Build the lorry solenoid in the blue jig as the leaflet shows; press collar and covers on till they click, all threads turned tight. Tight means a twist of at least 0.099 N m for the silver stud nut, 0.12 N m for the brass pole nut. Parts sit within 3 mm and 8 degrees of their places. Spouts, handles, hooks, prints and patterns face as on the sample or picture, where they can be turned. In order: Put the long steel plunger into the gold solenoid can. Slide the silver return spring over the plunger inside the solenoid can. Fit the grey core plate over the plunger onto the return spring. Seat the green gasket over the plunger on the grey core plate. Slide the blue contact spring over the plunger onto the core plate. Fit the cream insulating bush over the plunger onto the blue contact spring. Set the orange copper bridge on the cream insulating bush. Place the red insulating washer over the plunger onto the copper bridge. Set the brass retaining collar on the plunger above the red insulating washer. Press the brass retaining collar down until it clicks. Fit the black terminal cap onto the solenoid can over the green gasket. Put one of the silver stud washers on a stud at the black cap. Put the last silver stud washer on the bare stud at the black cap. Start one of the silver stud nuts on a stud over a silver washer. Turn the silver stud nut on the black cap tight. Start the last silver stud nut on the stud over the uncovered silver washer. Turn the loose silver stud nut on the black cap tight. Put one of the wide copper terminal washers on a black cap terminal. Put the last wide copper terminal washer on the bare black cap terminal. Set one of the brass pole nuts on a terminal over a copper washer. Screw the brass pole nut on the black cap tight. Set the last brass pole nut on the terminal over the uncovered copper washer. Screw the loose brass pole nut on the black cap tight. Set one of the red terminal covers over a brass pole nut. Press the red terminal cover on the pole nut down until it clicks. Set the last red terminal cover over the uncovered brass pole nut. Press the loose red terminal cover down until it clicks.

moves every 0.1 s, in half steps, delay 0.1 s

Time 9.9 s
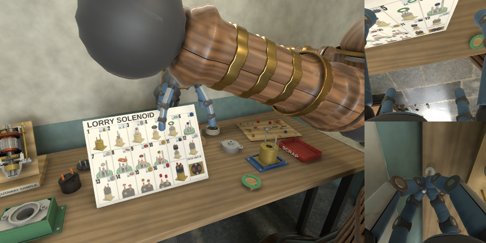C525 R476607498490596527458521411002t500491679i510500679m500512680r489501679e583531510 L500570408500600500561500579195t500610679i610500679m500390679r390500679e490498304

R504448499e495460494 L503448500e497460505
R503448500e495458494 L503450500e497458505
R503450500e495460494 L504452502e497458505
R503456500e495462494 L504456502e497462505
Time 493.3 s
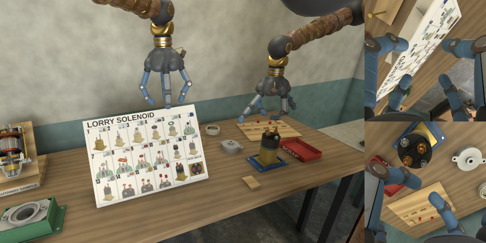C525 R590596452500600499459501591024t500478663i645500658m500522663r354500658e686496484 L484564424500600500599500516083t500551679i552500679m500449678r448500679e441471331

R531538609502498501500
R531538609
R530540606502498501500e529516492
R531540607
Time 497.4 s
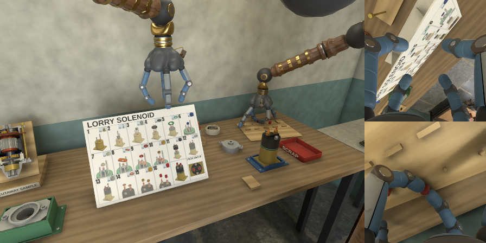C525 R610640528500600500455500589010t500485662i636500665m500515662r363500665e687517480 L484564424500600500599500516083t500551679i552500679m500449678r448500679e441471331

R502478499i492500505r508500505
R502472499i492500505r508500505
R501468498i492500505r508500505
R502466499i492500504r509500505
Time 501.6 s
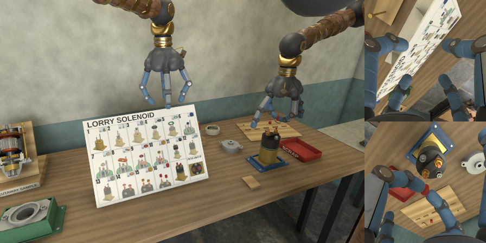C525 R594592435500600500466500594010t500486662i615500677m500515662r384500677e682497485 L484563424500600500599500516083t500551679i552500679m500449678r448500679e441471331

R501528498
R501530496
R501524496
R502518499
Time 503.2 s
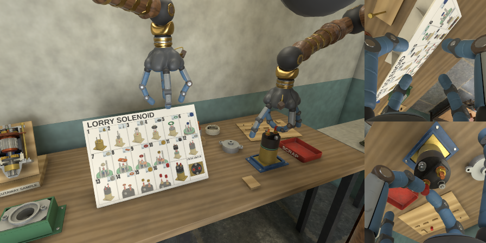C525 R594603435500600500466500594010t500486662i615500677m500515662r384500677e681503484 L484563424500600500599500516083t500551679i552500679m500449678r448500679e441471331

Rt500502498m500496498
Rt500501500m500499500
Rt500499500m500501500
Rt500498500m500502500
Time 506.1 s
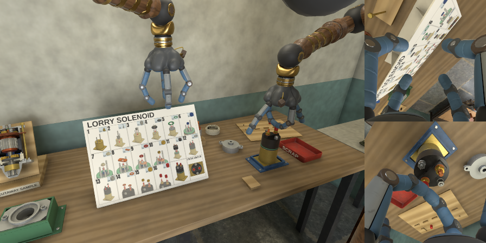C525 R593601435500600500466500594000t500494660i629500669m500508660r370500670e681503484 L484563423500600500599500516083t500551679i552500679m500449678r448500679e441471331

Ri492500505r507500504
Ri491500504
Ri493500504r503500501
R504518499t500510494i494500503m500483489r503500501
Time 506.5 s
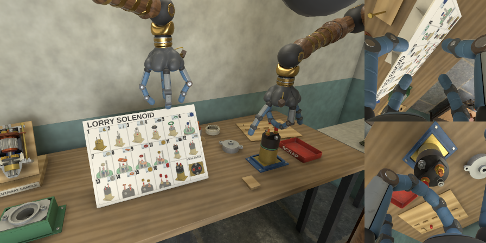C525 R593601435500600500466500594000t500494660i619500675m500508660r378500675e681503484 L484564423500600500599500516083t500551679i552500679m500449678r448500679e441472331

R504510499t500509494m500484489r503500501
R504504499t500509495m500485490r504500502
R502498499r504500502
R504488499m500486490r504500501
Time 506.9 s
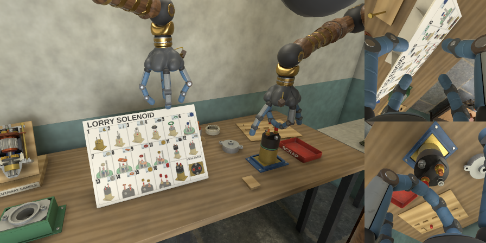C525 R593600435500600500466500594000t500494661i616500677m500507661r381500676e681502484 L484564424500600500599500516083t500551679i552500679m500449678r448500679e441471331

R506474502
R511472520500504500500t500506494i503500498m500488490r498500499
R521486550500510500500t500497498i515500492m500499496r486500493
R533504580500516500500t500488500i524500485m500510500r477500487
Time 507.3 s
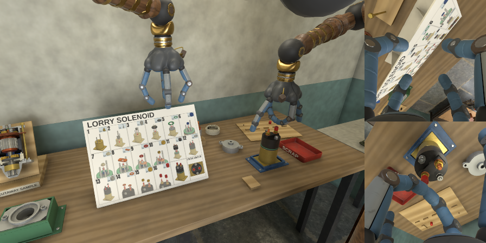C525 R595596439500600500469500595000t500493662i617500677m500507662r383500676e686498484 L484563423500600500599500516083t500551679i552500679m500449678r448500679e441471331

R541516602500520500500t500485502i522500486m500515502r479500486e573494484
R543524610500522500500i516500489r484500489
R543530610500524500500i510500492r489500491
R543530610502524501500
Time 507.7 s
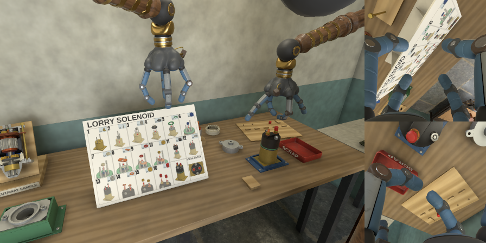C525 R603600461500600499483501599022t500479663i642500661m500520663r359500662e701497480 L484563424500600500599500516083t500551679i552500679m500449678r448500679e441471331

R543530610502522501500
R542530612502522501500e535514485
R542532612502524501500e527520487
R542532612502524501500e517520490
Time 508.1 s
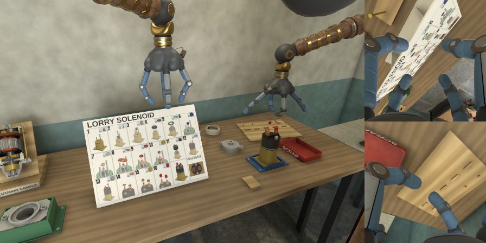C525 R612607486500600499501501600025t500478663i645500658m500522663r355500658e709499477 L484564424500600500599500516083t500551679i552500679m500449678r448500679e441471331

R543532610502524501500
R542536608502524501500
R541542603502522501500
R535550589502520501500
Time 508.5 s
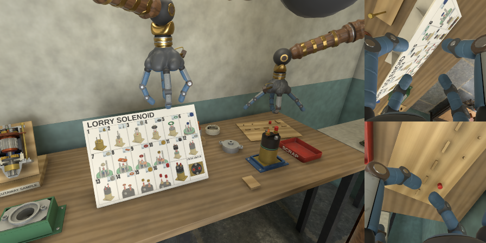C525 R621615511500600499519501598025t500478663i646500658m500522663r354500657e710504476 L484563424500600500599500516083t500551679i552500679m500449678r448500679e441471331

R526556568502516499500
R516552544504508499500
R507542519
R501526502
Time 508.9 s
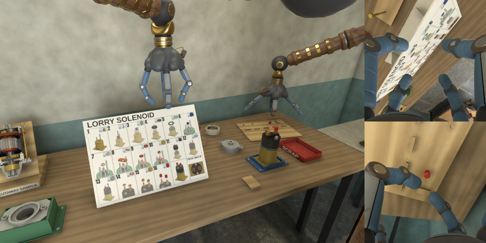C525 R626627524500600499529501596025t500478663i646500658m500522663r354500657e707511476 L484563424500600500599500516083t500551679i552500679m500449678r448500679e441471331

R499512496502500501500
R501502496
hold
hold
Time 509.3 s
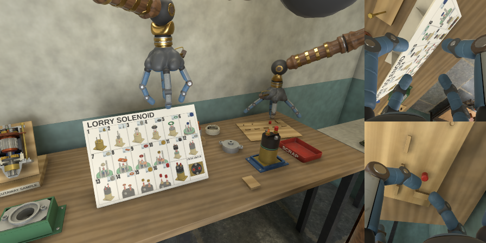C525 R626629524500600500529500596025t500478663i646500658m500522663r354500657e706512476 L484563424500600500599500516083t500551679i552500679m500449678r448500679e441471331

R501512498
R501528496
R501538496
R502538499
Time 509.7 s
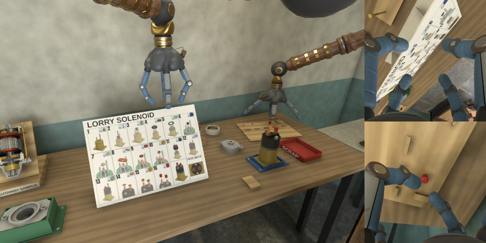C525 R626633524500600500528500596025t500478663i646500658m500522663r354500657e705515475 L484563424500600500599500516083t500551679i552500679m500449678r448500679e441471331

R502530499e487528496
R502520499e491522495
R501512496
R501506498
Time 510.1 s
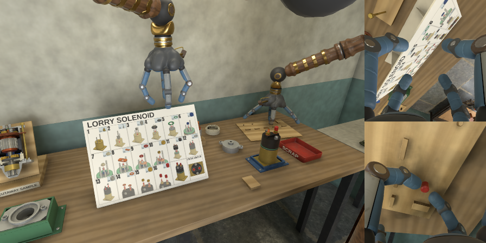C525 R626640524500600500528500596025t500478663i646500658m500522663r354500657e704519475 L484563424500600500599500516083t500551679i552500679m500449678r448500679e441471331

hold
R502500499
Rt500503500m500497500
R502498499t500505500m500495500
Rt500505500m500495500
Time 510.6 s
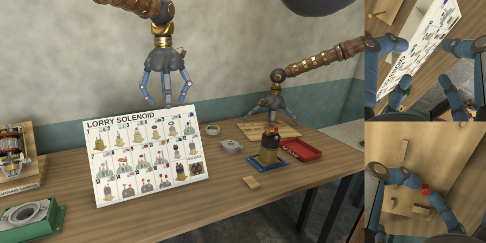C525 R626640524500600500528500596022t500479663i646500658m500521663r354500657e703519475 L484563424500600500599500516083t500551679i552500679m500449678r448500679e441471331

Rt500505500m500494500
Rt500505500m500494500
Rt500505500m500494500
Rt500501498m500498497
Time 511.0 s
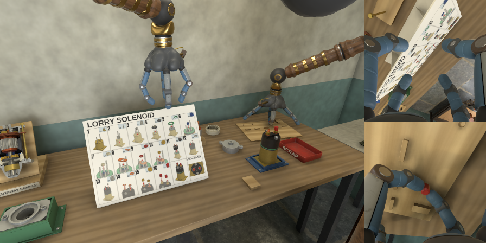C525 R626640524500600500528500596011t500485664i646500658m500516664r354500657e704519475 L484563424500600500599500516083t500551679i552500679m500449678r448500679e441471331

Rt500503496i496500504m500495494r503500503
Rt500505494i493500506m500492492r506500505
Rt500505496i492500506m500492494r508500506
Ri492500506m500493496r508500506
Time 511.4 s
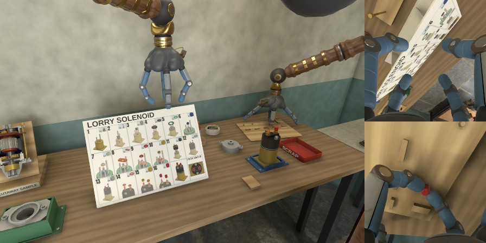C525 R626640524500600500528500596010t500485662i641500662m500515662r358500661e703519475 L484563424500600500599500516083t500551679i552500679m500449678r448500679e441471331

R502492499i492500506r508500506
R502486499i492500505r508500505
R501478498i492500505r508500505
R501474498i492500505m499493496r508500505
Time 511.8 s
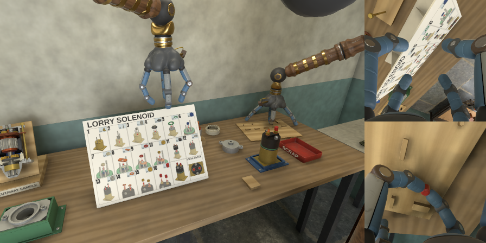C525 R626638524500600500529500596010t500485662i631500669m501515662r368500668e704517475 L484563424500600500599500516083t500551679i552500679m500449678r448500679e441471331

R502468499i492500505r507500504
R502466499i491500505r507500504
R501478498i491500504r507500504
hold
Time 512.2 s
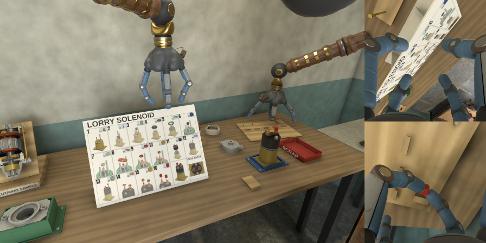C525 R626632524500600500528500596010t500485662i622500674m500515662r376500672e706513475 L484563424500600500599500516083t500551679i552500679m500449678r448500679e441471331

R501500498i495500502r506500503
Rr505500503
R501496496
R496484486500498500500
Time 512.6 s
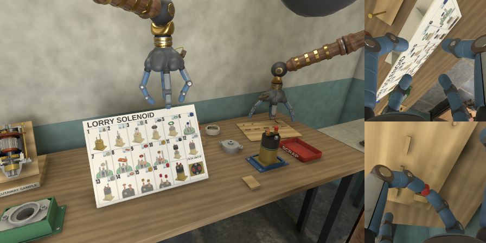C525 R626632524500600500528500596010t500485662i616500676m500515662r383500676e706513475 L484563424500600500599500516083t500551679i552500679m500449678r448500679e441471331

R489470472500496500500
R480460448500490500500
R471454427500486500500
R462452410500482500500e501480504
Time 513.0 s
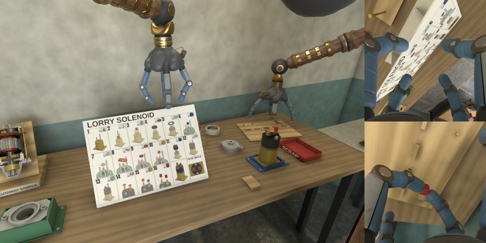C525 R622625516500600500523500597010t500485662i616500677m500515662r384500677e708508476 L484563424500600500599500516083t500551679i552500679m500449678r448500679e441471331

R456450400498480499500
R454450393498480499500
R455450391498478499500
R455452391498478499500
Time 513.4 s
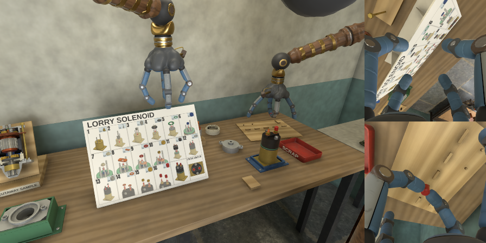C525 R613614494500600501509499600010t500485662i616500677m500515662r384500677e707502477 L484563424500600500599500516083t500551679i552500679m500449678r448500679e441471331

R452452392498478499500
R452452392498478499500e458488517
R453452390498478501500e454492516
R455452391498480501500e443490517
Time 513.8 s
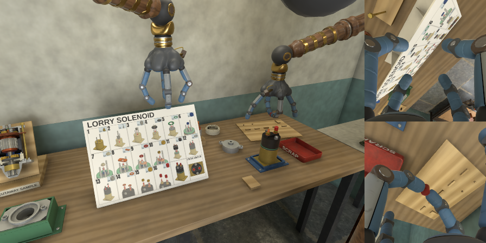C525 R602604471500600501492499600010t500485662i616500677m500515662r384500677e698498481 L484564424500600500599500516083t500551679i552500679m500449678r448500679e441471331

R454452393498480499500e432494518
R454454393498478499500
R454458393498480499500
R459468405498482499500
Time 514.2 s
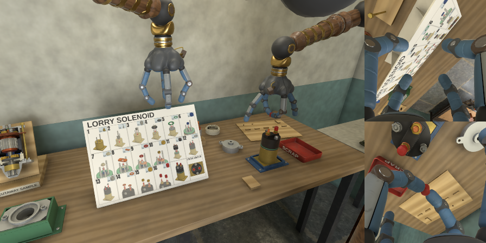C525 R591594447500600500476500597010t500485662i616500677m500515662r384500677e682496485 L484563424500600500599500516083t500551679i552500679m500449678r448500679e441471331

R468480422498486499500
R481502449499492502500
R493518475
R500516492
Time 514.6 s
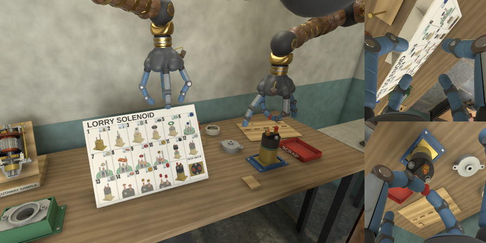C525 R585591433500600501468499595010t500485662i616500677m500515662r384500677e671498486 L484564423500600500599500516083t500551679i552500679m500449678r448500679e441471331

R502504499498500499500
hold
hold
hold
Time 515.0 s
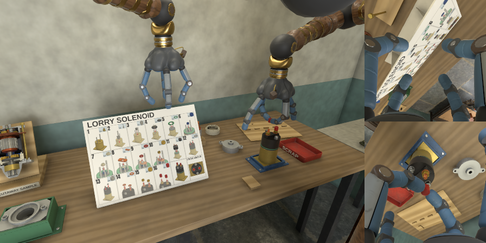C525 R585593432500600500468500595010t500485662i616500677m500515662r384500677e671498486 L484563424500600500599500516083t500551679i552500679m500449678r448500679e441471331

hold
hold
hold
hold
R502514499
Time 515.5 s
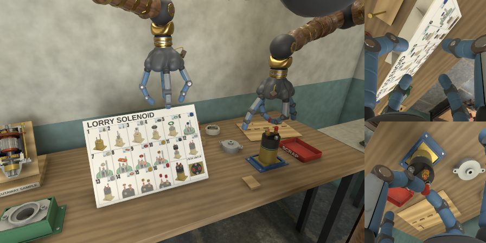C525 R585593432500600500468500595010t500485662i616500677m500515662r384500677e671498486 L484563424500600500599500516083t500551679i552500679m500449678r448500679e441471331

R502528499
R503530497
R503524497
R502516499
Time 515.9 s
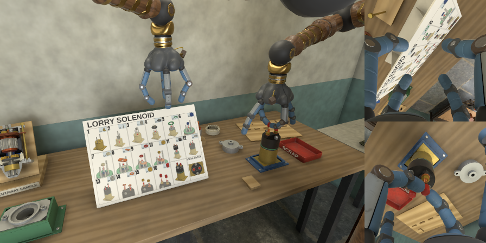C525 R585599432501600500468501595010t500485662i616500677m500515662r384500677e670502485 L484564424500600500599500516083t500551679i552500679m500449678r448500679e441471331

R502510501t500504498m498493495
R502506499
R502504499
R502504499
